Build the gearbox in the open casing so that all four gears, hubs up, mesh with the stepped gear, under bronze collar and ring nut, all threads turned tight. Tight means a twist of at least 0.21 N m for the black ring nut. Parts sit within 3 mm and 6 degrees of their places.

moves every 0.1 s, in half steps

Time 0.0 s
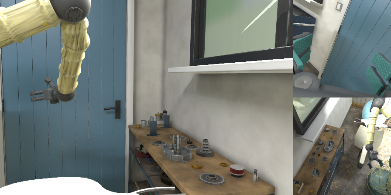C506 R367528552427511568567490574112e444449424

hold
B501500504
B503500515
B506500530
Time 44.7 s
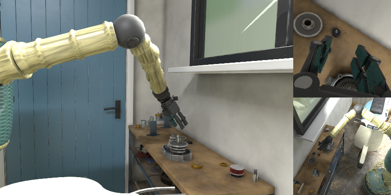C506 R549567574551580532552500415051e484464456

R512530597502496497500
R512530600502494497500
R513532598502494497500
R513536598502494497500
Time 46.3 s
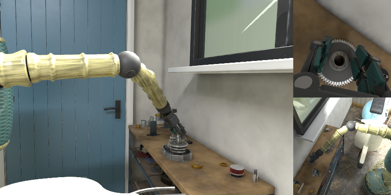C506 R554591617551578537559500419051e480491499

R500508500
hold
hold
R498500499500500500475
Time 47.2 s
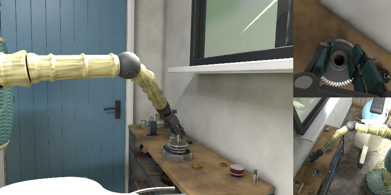C506 R554592617551578537559500419037e479491499

R500482500
R499462494
R495436475500502500500
R489420452
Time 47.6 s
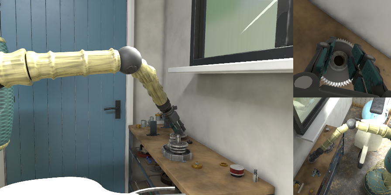C506 R554583613551578536558500419036e480486496

R488422429500504500500
R486434413500506500500
R486446406500506500500
R487452402500506500500
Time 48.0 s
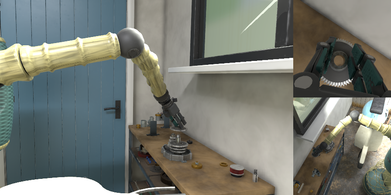C506 R552570594553577535555500416036e483471477

R482456401499506502500
R482460398499506502500
R485464398500506500500
R485464398500506500500
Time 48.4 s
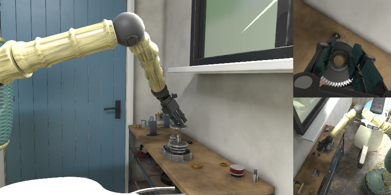C506 R548563572555577532551500414036e483462456

R484466395499506502500
R483470397499506502500
R481474396500506500500
R482480394500506500500e485504391
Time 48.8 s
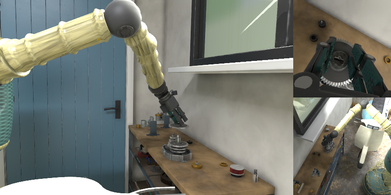C506 R545557550556577530548500412036e481459433

R483494399500506500500
R487510409500506500500
R490522440
R494526474
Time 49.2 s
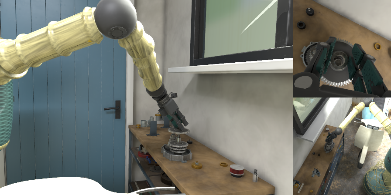C506 R543559534556577529545501411036e478462414

R497518493497502501500
R497504501
hold
R496494499
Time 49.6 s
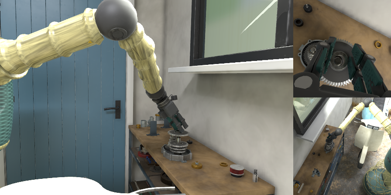C506 R543562533556578527544500410036e479463415

hold
hold
R499506502500496500500
R497516501500494500500
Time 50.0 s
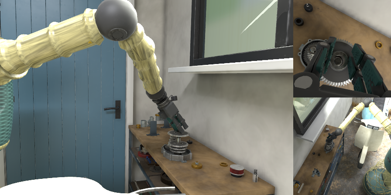C506 R543564533556578528546500411036e479463414

R497532501
R497542501
R497536501
R497522501
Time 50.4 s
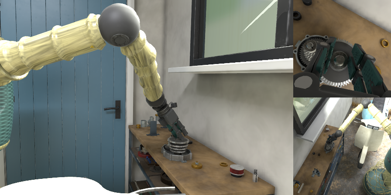C506 R543572533556578529546500411036e480467416

hold
R497502501500498500510
hold
hold
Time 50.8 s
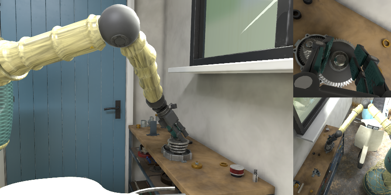C506 R543573533555578529547500412047e481468417

hold
hold
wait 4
R500482500
R501462498
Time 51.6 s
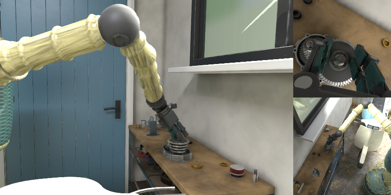C506 R543572533555578529547500412047e480467416

R511448495500502500500
R523446487500504500500
R551468474500506500500
R576500459500508500500
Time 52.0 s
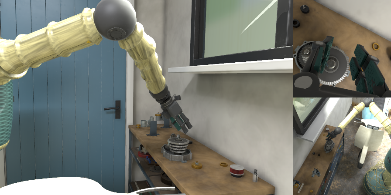C506 R549562530556578528545500411047e478464413

R590526452500510500500
R590538452500510500500
R586542455500510500500
R584542455500510500500
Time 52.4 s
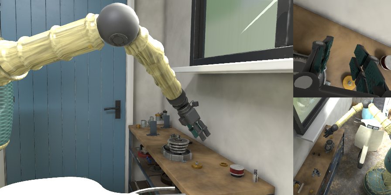C506 R566568521557578525539500408047e480468415

R581548456498510499500
R580554457498510499500
R575560461500510500500
R561560467501508498500
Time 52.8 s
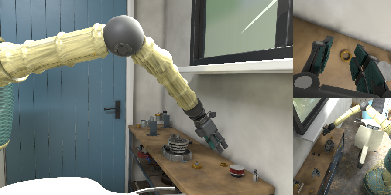C506 R586581510558579520531500405047e484475421

R536552479
R514540493
R503520499498500499500
hold
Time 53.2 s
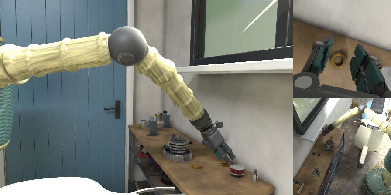C506 R592590507559578519530500405047e485480425

R497498501
hold
hold
R499506502
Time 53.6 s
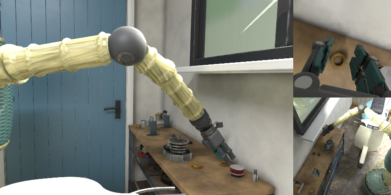C506 R592590507559578518530500405047e485480425

R499512502
R497514501
R497514501
hold
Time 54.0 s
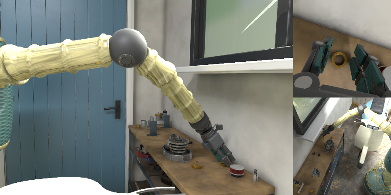C506 R592593507559578518530500405047e486482426

R499500502
hold
R499498502500500500477
hold
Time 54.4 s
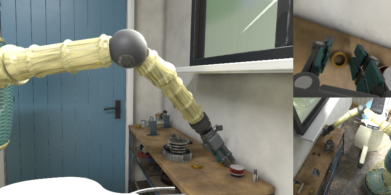C506 R592594507559578518530500405047e486482426

hold
hold
hold
hold
R497482501
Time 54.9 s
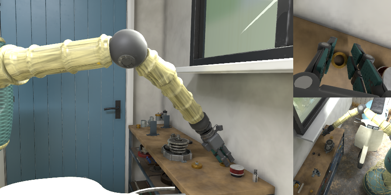C506 R592594507559578518530500405033e486482426

R494464501
R484442509
R470430516500498500500
R450426527500496500500
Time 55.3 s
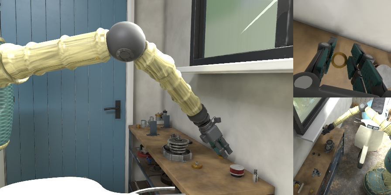C506 R589583509559578519530500405033e484476422

R433432535500494500500
R424444541500494500500
R420454543499494502500e487474477
R416460545499494502500
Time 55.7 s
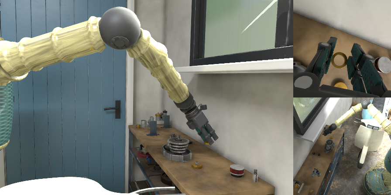C506 R573570517559578521534500406033e481469416

R414462545500494500500
R413466547500494500500
R413470547499492502500
R418478546501492503500
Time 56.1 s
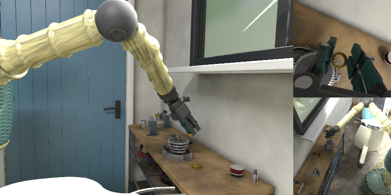C506 R554563527558578524539499408033e479464414

R427490540502494501500
R449506529500496500500
R473518515
R488516507
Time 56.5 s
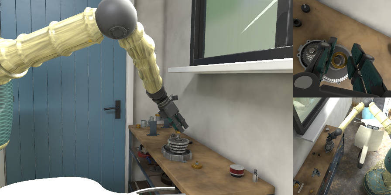C506 R543563533557578526542499409033e479463416

hold
hold
hold
R499508502
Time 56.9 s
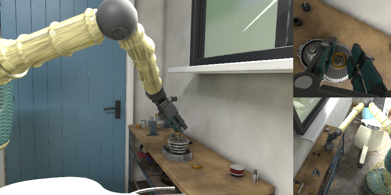C506 R543564533556578526542500409033e479463416

R500518500
R500524500
R498524499
R497518501
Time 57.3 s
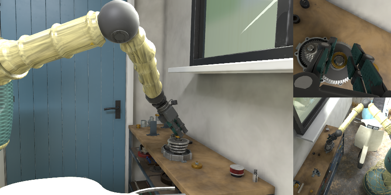C506 R543569533556578526542500409033e480465417

R497512501
R499508502
R500502500500500500510
hold
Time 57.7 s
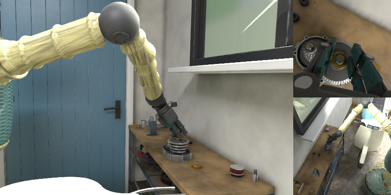C506 R543571533557578526542500409038e480466418

R499500502
hold
hold
hold
R497482501
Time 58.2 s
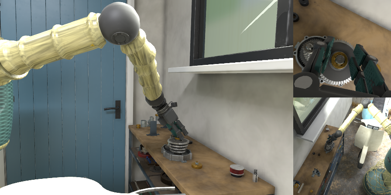C506 R543571533556578526542500409044e480466418

R498466503
R502454518500498500500
R505456539500498500503
R509478569500496500500
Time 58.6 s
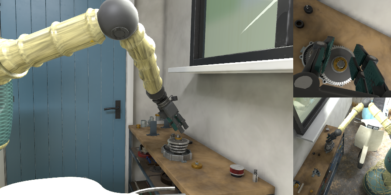C506 R543562537556578527543500410047e480462420

R512506590500494500500
R513528598500492500500
R512536597500492500500
R511540594500494500500
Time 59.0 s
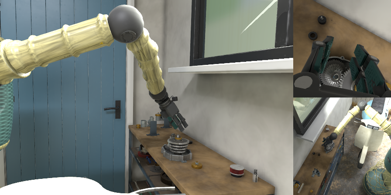C506 R546566554555579529547500412047e483462440

R511542594500494500500
R509548593500492500500
R510552589501492498500
R511556580501494498500
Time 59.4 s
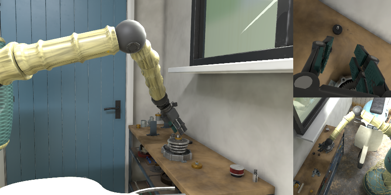C506 R548576575553579531551500414047e485469462

R508558566501496498500
R504552541
R500538517500498500500
R501518503
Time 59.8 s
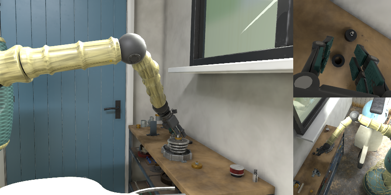C506 R550588587552579533553500415047e485477474

hold
R500500500
hold
hold
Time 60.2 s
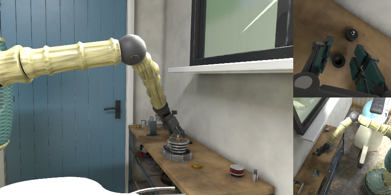C506 R550589587552579533554500416047e485478474

R498508499
R498516499
R500520500
R499518502
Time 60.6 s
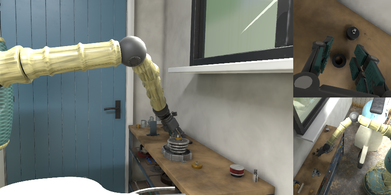C506 R550592587552579533554500416047e485480475

hold
R498502499
hold
R500500500500500500474
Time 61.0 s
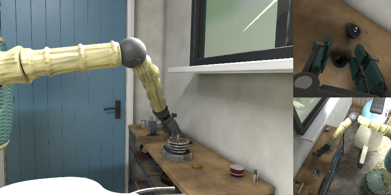C506 R550593587552579533554500416047e486480475

hold
hold
hold
hold
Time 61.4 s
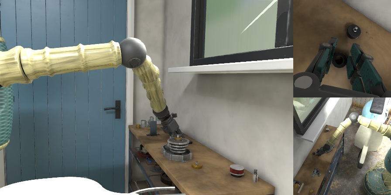C506 R550593587552579533554500416030e486481475

hold
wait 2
R497480501
R498460499
R497436491
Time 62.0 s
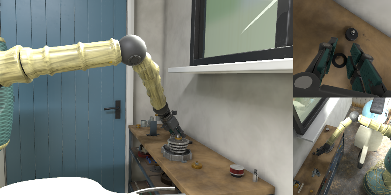C506 R550588587552579533554500416030e485478474

R495420479500502500500
R494412462500504500500
R490418443500504500500
R488432424500504500500
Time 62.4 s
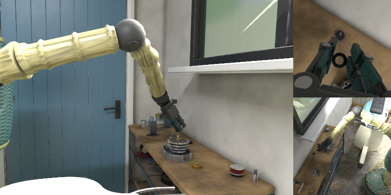C506 R549570577553578532552500414030e484467462

R487446412500506500500
R487460405499508502500
R485472401499508502500
R483480399499506502500
